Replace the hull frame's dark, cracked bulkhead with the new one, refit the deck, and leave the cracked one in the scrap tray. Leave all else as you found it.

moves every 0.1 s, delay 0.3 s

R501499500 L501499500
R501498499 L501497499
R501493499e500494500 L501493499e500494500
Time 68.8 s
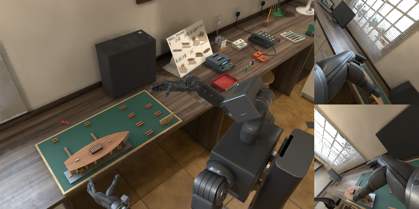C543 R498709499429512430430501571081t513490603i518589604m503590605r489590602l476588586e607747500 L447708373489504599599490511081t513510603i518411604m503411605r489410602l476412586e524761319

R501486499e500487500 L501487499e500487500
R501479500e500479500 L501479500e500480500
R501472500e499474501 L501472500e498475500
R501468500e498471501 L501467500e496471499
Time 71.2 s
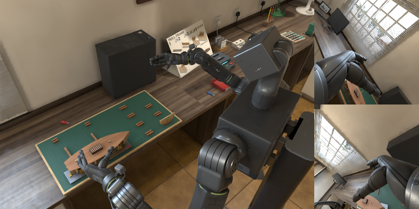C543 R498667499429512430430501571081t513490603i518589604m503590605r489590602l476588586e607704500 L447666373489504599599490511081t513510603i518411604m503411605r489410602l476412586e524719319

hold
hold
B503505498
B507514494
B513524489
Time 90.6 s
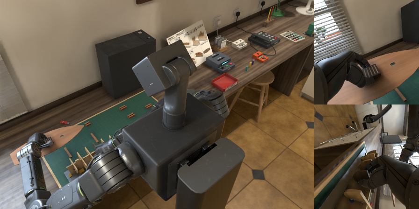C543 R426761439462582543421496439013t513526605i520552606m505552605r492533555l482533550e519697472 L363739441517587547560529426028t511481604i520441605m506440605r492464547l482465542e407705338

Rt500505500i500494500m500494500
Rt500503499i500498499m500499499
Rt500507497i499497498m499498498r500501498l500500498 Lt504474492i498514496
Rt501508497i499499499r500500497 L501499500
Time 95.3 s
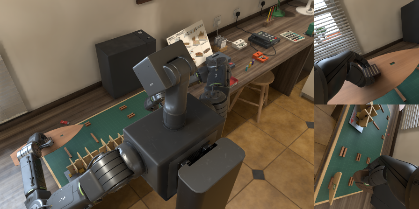C543 R496742506539579548409540508000t513532605i520545606m505546606r492536548l482535543e568667487 L363739442516587547560529426028t512481605i519440605m506440605r492464547l482465542e407705338

R550507549502520487500e498498501
R547506546502519488500
R542505541502517489500
R534504533502514491500m500493497
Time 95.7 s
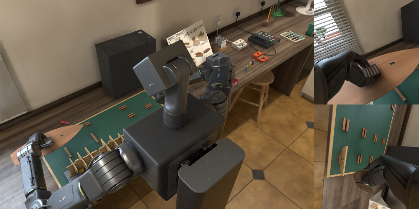C543 R514745522560571538420552529000t513532605i520544606m505545605r492536547l482535543e571666486 L363739442516587547560529426028t512481605i519440605m506440605r492464547l482465542e407705338

R526503525502510493500
R517502516501507495500
R510500509
hold
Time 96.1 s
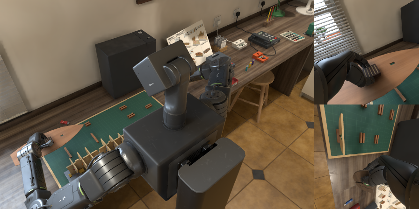C543 R526746534573563527432560543000t513532605i520544606m506545606r492537547l482535543e569666486 L363739442516587547560529426028t512481605i519440605m506440605r492464547l482465542e407705338

hold
R501499499501500500500
hold
hold
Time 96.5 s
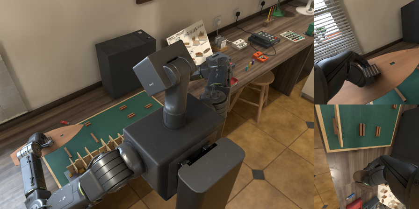C543 R529746536575561525435561545000t513532605i520544606m506545606r492537547l482535543e569667487 L363739442516587547560529426028t512481605i519440605m506440605r492464547l482465542e407705338

hold
B500496500
B500488500
B500479500
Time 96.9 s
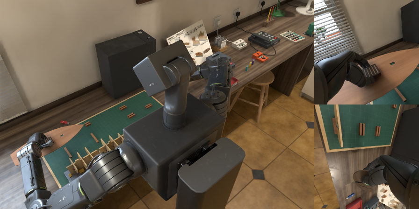C543 R529746536575561525435561546000t513532605i520544606m506545606r492537547l482535543e569667487 L363739442516587547560529426028t512481605i519440605m506440605r492464547l482465542e407705338

B500471500
B499463499
B499456499
B499450500
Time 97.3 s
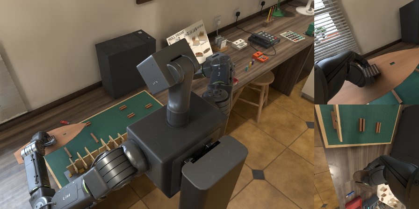C543 R535746541575561526435561546000t513532605i520544606m506545606r492537547l482535543e575667492 L369739446517587547560529426028t512481605i519440605m505440605r492464547l482465542e413705344

B499445500
B499440499
B500437499
B500435499
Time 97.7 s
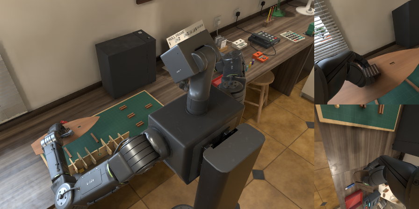C543 R552746554575561525435561546000t513532605i520544606m506545606r492537547l482535543e592667505 L386739460517587547560529425028t512481605i519440605m505440605r492464547l482465542e430705357

B499434499
B499434500
B499436500
R500499499 B499438499
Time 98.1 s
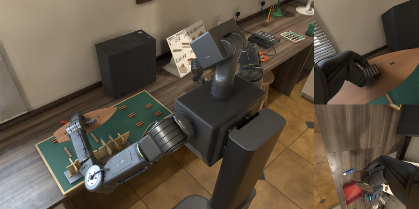C543 R575746572575561525435561546000t513532605i520544606m506545606r492537547l482535543e615667522 L409739479517587547560529425028t512481605i519440605m505440605r492464547l482465542e452705375

Rt503515494 B499441499
B499446500
B499452500
B500459499
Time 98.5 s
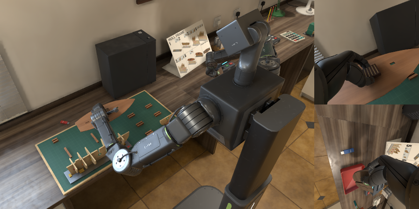C543 R597746589575561525435561546000t513532605i520544606m506545606r492537547l482535543e637667539 L431739496517587547560529425028t512481605i519440605m505440605r492464547l482465542e474705392

B500466499
B500473500
B500481500
B500491500
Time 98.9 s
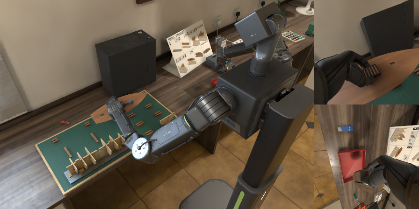C543 R612746601575561525435561546000t514532605i520545606m506545606r492537547l482535543e651667551 L446739508517587547560529425028t512481605i519440605m505440605r492464547l482465542e488705404

hold
hold
hold
hold
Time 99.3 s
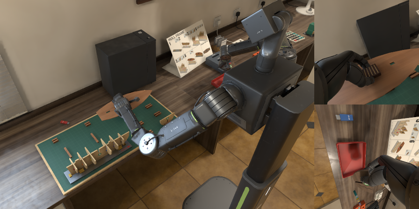C543 R616746604575561525435561546000t514532605i520545606m506545606r492537547l482535543e655667554 L450739511517587547560529425028t512481605i519440605m505440605r492464547l482465542e492705407

hold
hold
hold
hold
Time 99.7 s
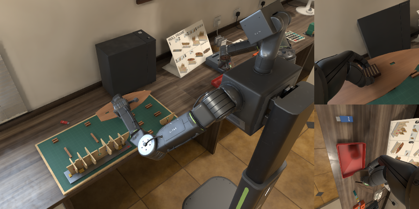C543 R615746604575561525435561546000t514532605i520545606m506545606r492537547l482535543e655667554 L449739510517587547560529425028t512481605i519440605m505440605r492464547l482465542e492705407

R499505499500499500500
R499514499500497500500
R498526500500494500500
R496535500500492500500
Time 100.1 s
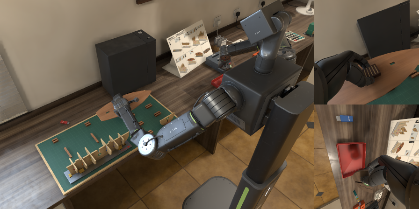C543 R615747604575561525435561546000t514532605i520545606m506545606r492537547l482535543e655667554 L449739510517587547560529425028t512481605i519440605m505440605r492464547l482465542e492705407

R495541500500492500500
R496543499500492500500
R497539499
R499534499
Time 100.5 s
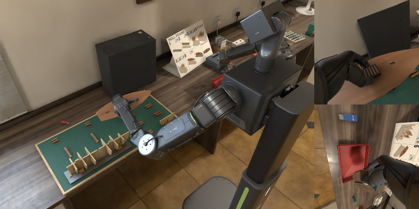C543 R614757604573561530432561541000t514532605i520545606m506545606r492537547l482535543e651672554 L449739510517587547560529425028t512481605i519440605m505440605r492464547l482465542e492705407

R500528499
R501523499t502511496i498494498m499494497
R500515499t501504499i499498499m500498499
R500508499t500499500i500501500m500501500
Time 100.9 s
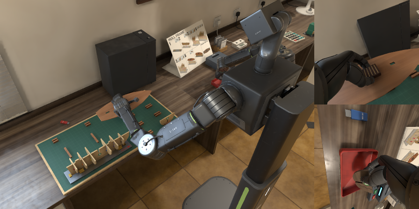C543 R613769605572561533431562538000t514532605i521545606m506545606r492537547l482535543e646678553 L449739510517587547560529425028t512481605i519440605m505440605r492464547l482465542e492705407

Rt500499500i500501500m500502500
Rt500498500i500502500m500502500
R501499499t500498500i500502500m500502500
Rt500495500i500507500m500506500r500499501l500500501
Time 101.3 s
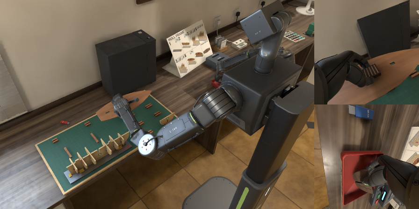C543 R613773604572561534431561538004t514530605i520546606m506547606r492537547l482535543e644681553 L449739510517587547560529425028t512481605i519440605m505440605r492464547l482465542e492705407

Rt499494500i500508500m500507500r500500503
Rm499505499r500499504l501498504
R499498500t499498499r500497504l501498505
R495497502r500498504
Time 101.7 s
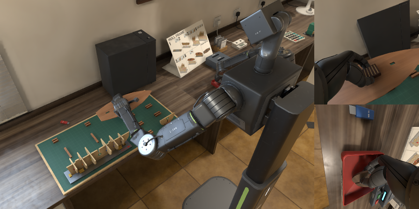C543 R613773604572561534431561538014t514526605i520552606m506553606r492536548l481535543e645681553 L449739510517587547560529425028t512481605i519440605m505440605r492464547l482465542e492705407

R491493504r500499504e489497503
R488486506l500500501
R488477506l500500501
R490464503501500501500i500499499l500500501
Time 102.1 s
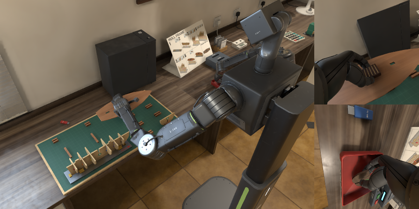C543 R612773605572561534431561538018t513524604i520555606m505555605r492534554l482533548e643681553 L449739510517587547560529425028t512481605i519440605m505440605r492464547l482465542e492705407

R491457497502502503500l500500501
R491459487505505508500
R488468477507509512500
R486480471509511515500
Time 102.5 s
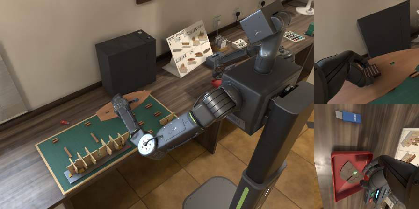C543 R608763607571561534430560539018t513524604i520554605m505555605r492534555l482533549e645676555 L449739510517587547560529425028t512481605i519440605m505440605r492464547l482465542e492705407

R485490468510513517500
R485496467510513517500
R485498467511513518500e507505497
R485499467511513518500
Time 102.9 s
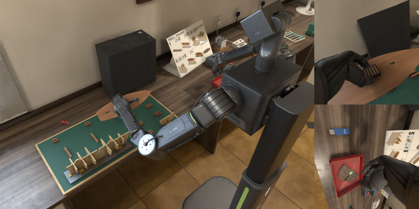C543 R603755598565569533427545551018t513524604i520554605m505555605r492534555l482533550e652672554 L449739510517587547560529425028t512481605i519440605m505440605r492464547l482465542e492705407

R485499467511512518500
R486499467510512518500
R486499469509512517500
R488500472508510515500
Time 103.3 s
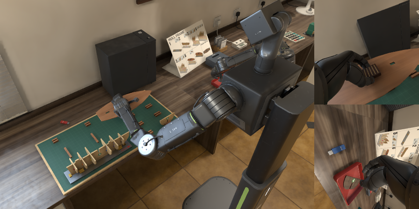C543 R598755588555577533429522566018t513524604i520554605m505555605r492534555l482533550e654675553 L449739510517587547560529425028t512481605i519440605m505440605r492464547l482465542e492705407

R490500476507509512500
R492500481506507509500
R495500486504505507500
hold
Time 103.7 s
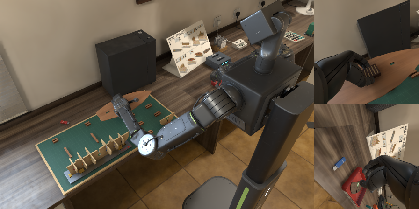C543 R593755579545582535435503576018t513524604i520554605m505555605r492534555l482533550e654679551 L449739510517587547560529425028t512481605i519440605m505440605r492464547l482465542e492705407

hold
hold
R500499499
hold
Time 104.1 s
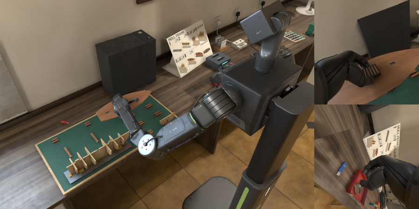C543 R592755575541584536439497579018t513524604i520554605m505555605r492534555l482533550e654681551 L449739510517587547560529425028t512481605i519440605m505440605r492464547l482465542e492705407

hold
B500503500
B500510500
B500518500
B500527500
B500535500
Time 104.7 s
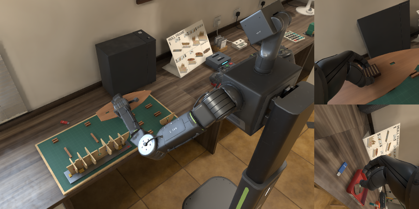C543 R591755575541584536439497579018t513524604i520554605m505555605r492534555l482533550e652681550 L449739510517587547560529425028t512481605i519440605m505440605r492464547l482465542e491705406

B501543500
B501549500
B500555500
B500559501
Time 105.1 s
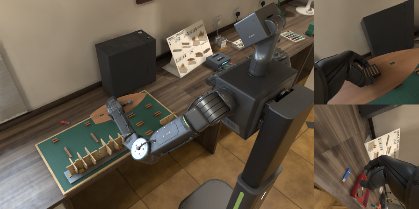C543 R581755567541584536439497579018t513524604i520554605m505555605r492534555l482533550e640681541 L439739502517587547560529425028t512481605i519440605m505440605r492464547l482465542e479705397

B501563501
B501565500
B500566500
B500566500
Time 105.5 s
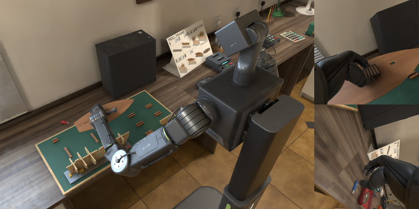C543 R561755551541584536438497579018t513524604i520554605m505555605r492534555l482533550e620681525 L419739486517587547560529425028t512481605i519440605m505440605r492464547l482465542e459705381

B501565500
B501563500
B500559501
B500554501
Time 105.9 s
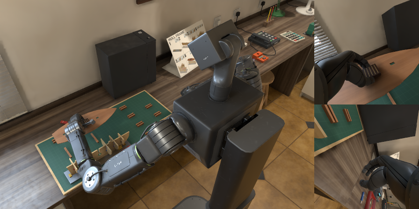C543 R538755533541584536438497579018t513524604i520554605m505555605r492534555l482533550e598681507 L396739468517587547560529425028t512481605i519440605m505440605r492464547l482465542e436705363

B500548500
B500542500
B500534500
B501526500
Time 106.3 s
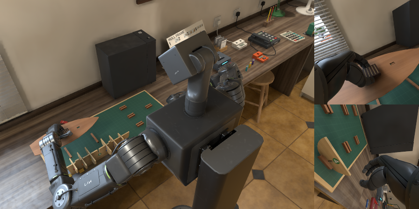C543 R518755517541584536438497579018t513524604i520554605m505555605r492534555l482533550e579681492 L376739452517587547560529425028t512481605i519440605m505440605r492464547l482465542e417705347

B501518500
B500509500
hold
Lt503473491i500514496m499510497
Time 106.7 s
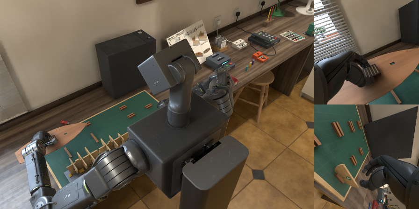C543 R507755509541584536438497579018t513524604i520554605m505555605r492534555l482533550e569681484 L365739443517587547560529425028t512481605i519440605m505440605r492464547l482465542e408705340

hold
hold
hold
hold
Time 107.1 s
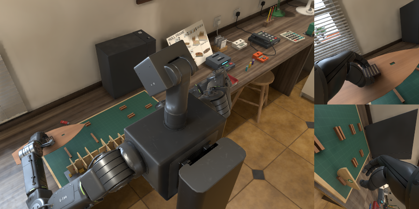C543 R507755508541584536438497579018t513524604i520554605m505555605r492534555l482533550e569681484 L365739443517587547560529425028t512481604i520440605m505440605r492464547l482465542e408705340

hold
hold
R501505498499500501500
R500511496499500502500
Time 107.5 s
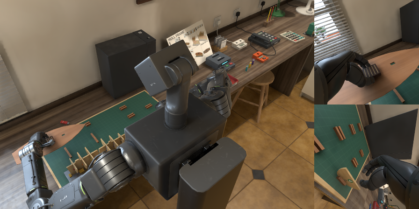C543 R506755508541584536438497579018t513524604i520554605m505555605r492534555l482533550e569681484 L364739443517587547560529425028t512481604i520441605m505440605r492464547l482465542e408705340

R499518494498500503500
R499523494498500504500t500501500m500499500
R500524496t500503500i499499500m500498500
R501523497499500502500t500501500m500499500
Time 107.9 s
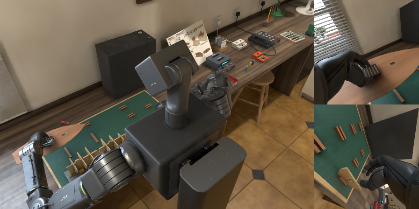C543 R506757508540585535438497579018t513524604i520554605m505555605r492534555l482533550e568682484 L365739443517587547560529425028t512481604i520441605m505440605r492464547l482465542e408705340

R501520498t500502500m500499500
R501517498t501506499i500497500m500497499r500500499l500500499
R500511499t500501500i500501500m500499500r500500501l500499500
Rt500498501m500501501
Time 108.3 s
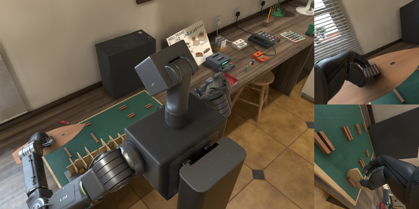C543 R506765506538586534439496579015t513526604i519553605m505553605r492534555l482533550e567686482 L365739443517587547560529425028t512481604i520441605m505440605r492464547l482465542e408705340

Rm500502501 Lt504474491i498514496
Rt500500501i500498500m500498500
Rt500505500i500497501m500495500
Rt500506500i500497501m500495500
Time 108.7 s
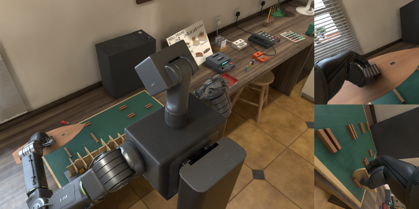C543 R506769506538586533439496579014t513527604i519554605m505553605r492534556l482532550e566688482 L365739443517587547560529425028t512481604i520441605m505440605r492464547l482465542e408705340

Rt500506500i500495500m500495500
Rt500505500i500493500m500495500
Rt500503500i500494500
Rt500500499i500494499m500500499
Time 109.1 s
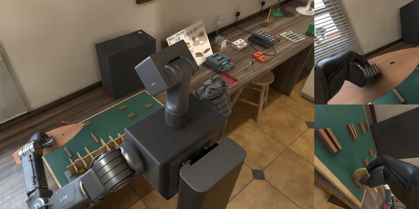C543 R506769506537586533439496579006t513531605i519551606m505548605r492534556l482532550e566688482 L365739443517587547560529425028t513481604i520440605m505440605r492464547l482465542e408705340

Rt500508497i500497498m500497498r500500499
Rt501515495i499496498m499494497r500500497l501501498
Rt502519493i498495497m499492496
Rt502517494i498493497r500500497l501500498
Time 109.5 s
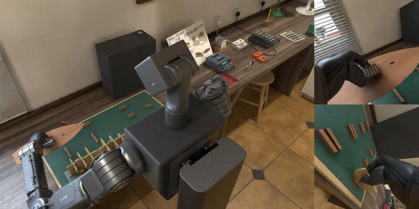C543 R506769506537586533439496579003t513530605i520545606m505546606r492534556l482532550e566688482 L365739443517587547560529425028t513481604i520440605m505440605r492464547l482465542e408705340

Rl500500498
Rr500500498
Rr500500498l500500498
hold
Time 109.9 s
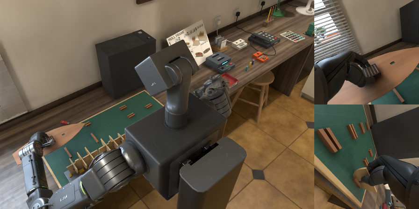C543 R506769506537586533439496579000t513533605i520546605m505546605r492534552l483533547e566688482 L365739443517587547560529425028t513481604i520440605m505440605r492464547l482465542e408705340

Rr500500498l500501498
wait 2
Rr499501498l500501499
hold
R500500499
Lt502474491m500510497
hold
Rr500501499
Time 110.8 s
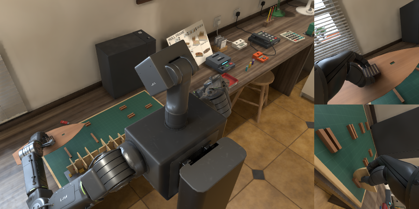C543 R506769506537586533439496579000t513533605i520546605m505546605r491534548l482535543e566688482 L365739443517587547560529425028t513481604i520440605m505440605r492464547l482465542e408705340

hold
hold
R501493500
R500485500
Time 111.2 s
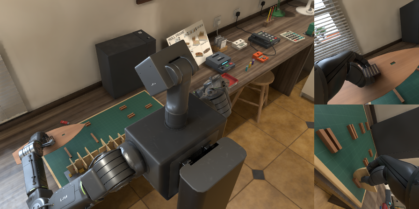C543 R506769506537586533439496579000t513533605i520546605m505546605r491535547l482535543e566688482 L365739443517587547560529425028t512481604i520440605m505440605r492464547l482465542e408705340

R499475503500496500500e507484505
R496467505500492500500
R493458509500486500500
R490452511500482501500
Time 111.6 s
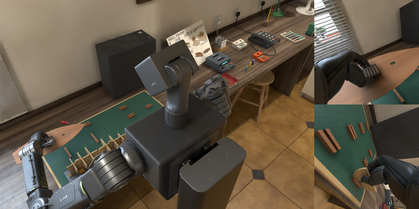C543 R506766506537587533438496579000t513533605i520546605m505546605r491535547l482535543e567686482 L365739443517587547560529425028t512481604i520440605m506440605r492464547l482465542e408705340

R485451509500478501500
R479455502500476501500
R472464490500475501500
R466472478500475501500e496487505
